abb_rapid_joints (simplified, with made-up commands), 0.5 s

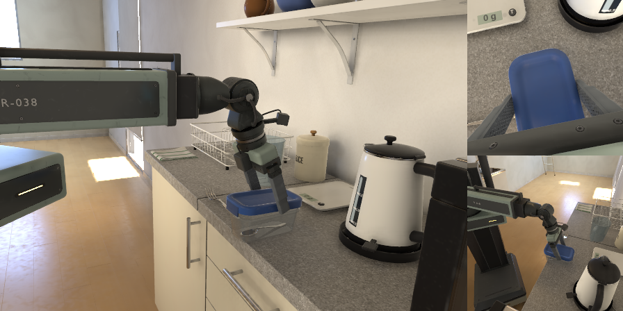R joints -46 26 1 -68 -1, 493 462 82, 24 27 -93, 73 -68 -1, 97. Torso joints 670. Camera 650 -329 393, -29 92 -26, 95 31 3
MoveAbsJ [-45.9,25.6,0.9,-68.5,-1.5], v10, fine, tool0;
g_MoveTo 97.2;
Set_torso [669.9];

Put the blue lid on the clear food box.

MoveAbsJ [-45.9,25.4,0.9,-68.4,-1.5], v10, fine, tool0;
g_MoveTo 91.3;
Set_torso [665.0];
